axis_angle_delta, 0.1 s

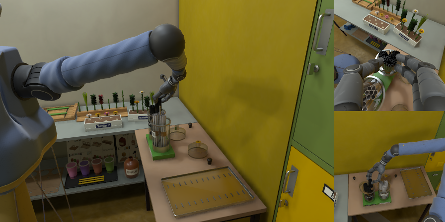R 531 -648 1074, 45 49 -75, 74 -67 1, 27, tips 0 -25 177, 15 26 178, -15 24 178. Base. Camera -865 -853 1603, 91 10 -39, 11 -99 -2

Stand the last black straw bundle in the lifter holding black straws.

position: -0.1 0.0 -3.5; rotation: -0.87 0.02 -0.49 0.3; gripper: 1.3; thumb: 0.0 1.7 -0.6; index: 0.0 -1.3 -0.4; middle: 0.0 -1.3 -0.4
base: 0.0 0.0 0.0
